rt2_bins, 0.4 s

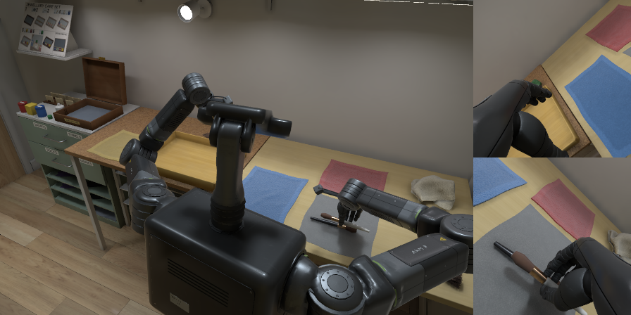R 559 -120 812, 0 -1 -100, 98 18 0, 10, tips 16 31 125, 21 57 125, 4 56 125, -13 53 122, -28 53 110. L 472 313 1064, 0 0 -100, -100 0 0, 96, tips 15 12 123, 21 -106 124, 4 -106 125, -13 -107 122, -28 -104 102. Base. Camera -337 -272 1602, 71 46 -54, 54 -84 -1

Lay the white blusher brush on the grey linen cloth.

0 123 136 128 128 128 127 255 128 128 128 128 128 128 128 128 128 128 128 128 128 128 128 128 128 128 128 128 128 0 128 128 128 128 128 128 128 128 128 128 128 128 128 128 128 128 128 128
